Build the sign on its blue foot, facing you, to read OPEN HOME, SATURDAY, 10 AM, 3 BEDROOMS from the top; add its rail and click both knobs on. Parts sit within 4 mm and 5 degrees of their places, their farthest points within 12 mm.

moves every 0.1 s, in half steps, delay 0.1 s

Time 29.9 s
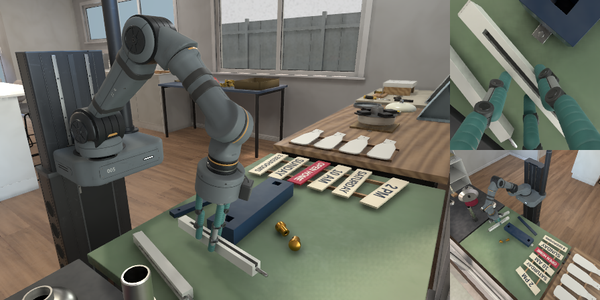C519 R490602405483597516574502567038e464492415

R516438519475512505500
R522436524469514505500
R524436531466516506500
R530440536465516504500
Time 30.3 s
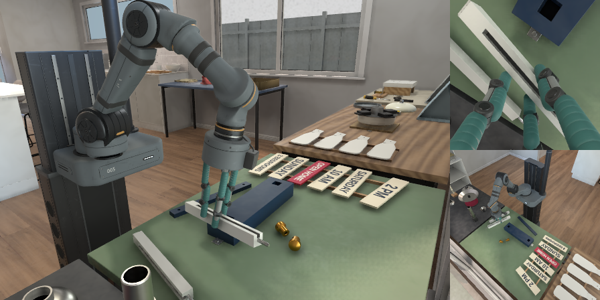C519 R493589410481598499580516558038e462485427

R533446538465514504500
R533460538465516507500
R530472536467518509500
R524482531467518509500
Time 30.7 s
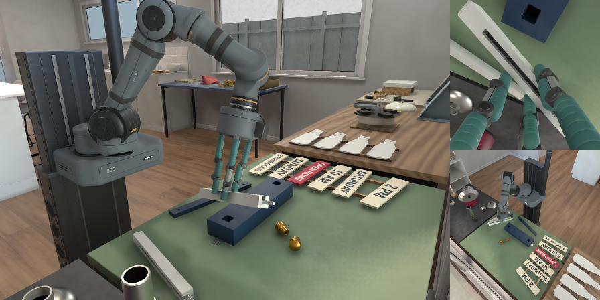C519 R500578418475594477585533541038e465481441

R516486527468520507500
R510488522469520505500
R507490519468520504500
R507492516468520504500
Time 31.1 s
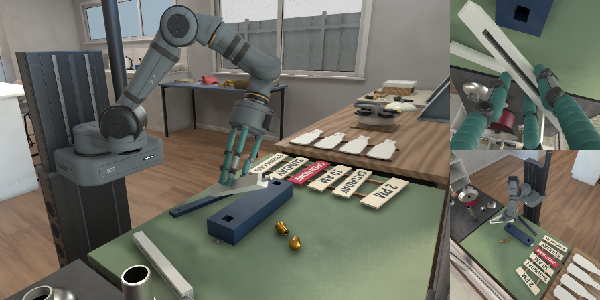C519 R503575423466585460588544519038e475484452

R506494518468520504500
R504494517468520504500
R503494515466518503500
R502494513465518502500
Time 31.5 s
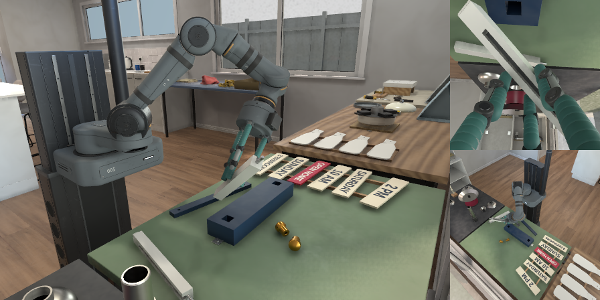C519 R504573427457572446587548494038e485490461

R500494513466518500500
R501496511466516500500
R502496513466514500500
R501496514464514499500
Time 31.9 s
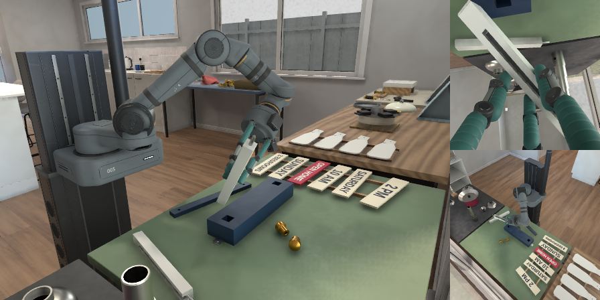C519 R505572429449557436585544471038e493497469

R500496513463514497500
R500496513463512497500
R500496513464512499500
R500498513464510499500
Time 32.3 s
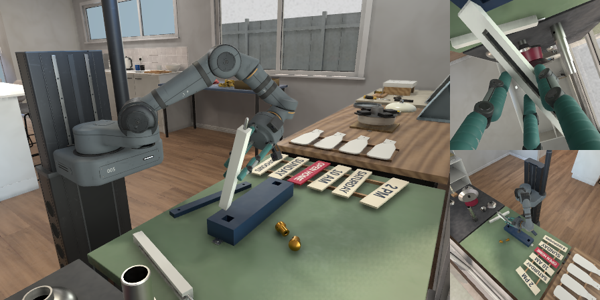C519 R505571432442539428582532452038e501506476

R501500511463510497500
R499502510466508497500
R498504509470506498500
R499508507479502498500
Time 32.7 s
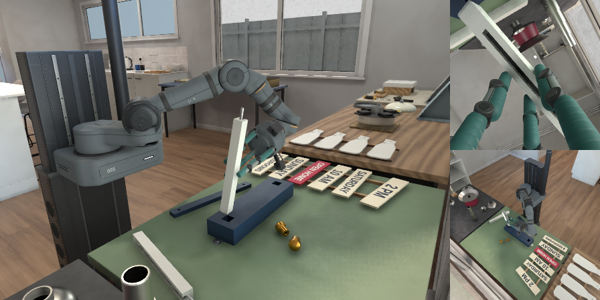C519 R505572435438521425578516440038e507516482

R499510504487500500500
R499506502494500500500
R500502500
hold
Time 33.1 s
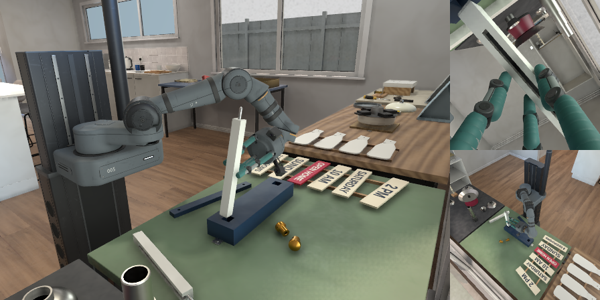C519 R505573435437514424578511438038e509522484

hold
R496498499500500494500
R491498498501502490500
R487498500502502486500
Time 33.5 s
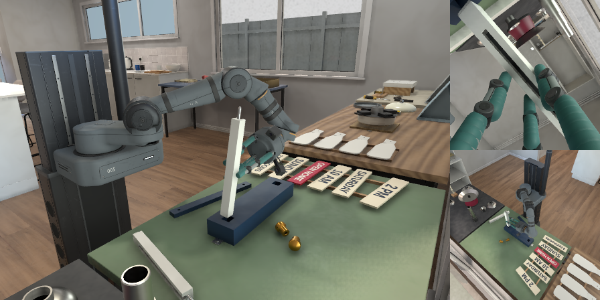C519 R504573435437516424578508438038e509522484

R486498498503502481500
R484498500503502481500
R483498499503502481500
R484498500501502480500
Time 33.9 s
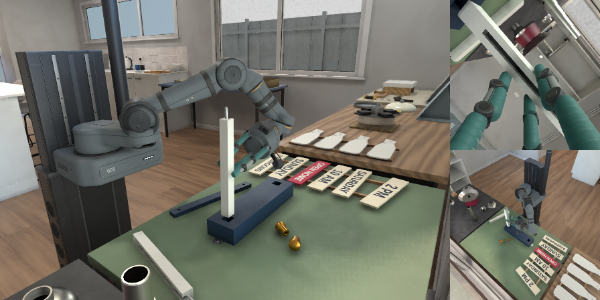C519 R501573435439525425578499437038e505515481

R486496498503502481500
R488498498502502486500e474480484
R493498499501502490500
R497500500
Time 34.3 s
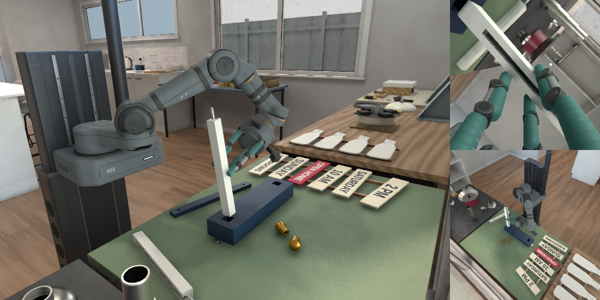C519 R498572435442534425577490436038e499509478

hold
R500500500500500500500
hold
hold
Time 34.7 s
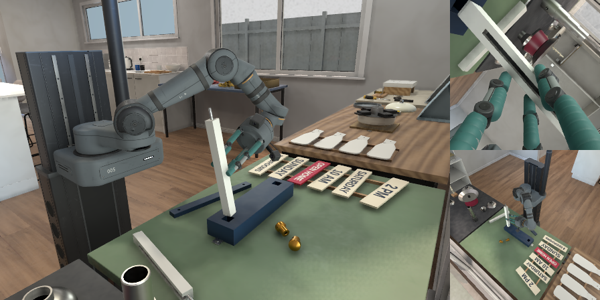C519 R498572435443535426576489436038e498508477

R504500501499500504500
R509500502499500510500
R512500502497498516500
R513500500497498519500
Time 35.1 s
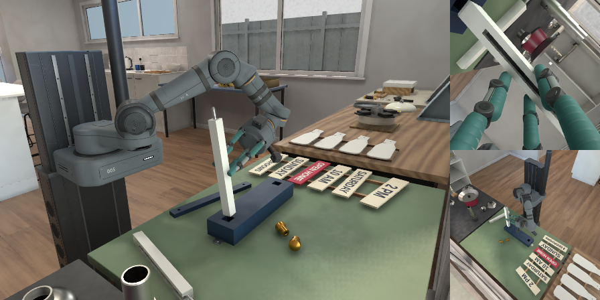C519 R499572435441532426576493436038e500510478

R514502502497498519500
R516502503497498519500
R514500502496498520500
R514500502497498519500
